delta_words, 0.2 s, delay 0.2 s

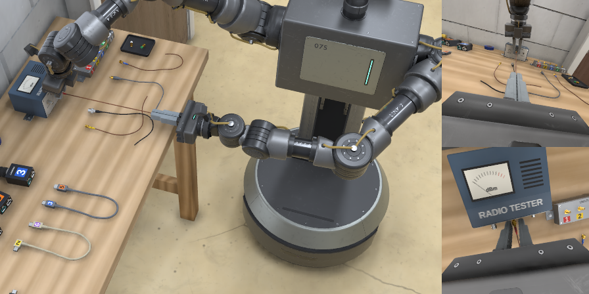R -433 1307 1171, -19 96 22, 28 -16 95, 15. L -167 1311 1091, -96 1 27, 27 1 96, 0. Camera 1358, 0 80 60, 100 0 0

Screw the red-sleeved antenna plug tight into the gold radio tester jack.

R down 2 away 1 tipnear 8 tipleft 2 close 10 L right 0 tipaway 0 open 3
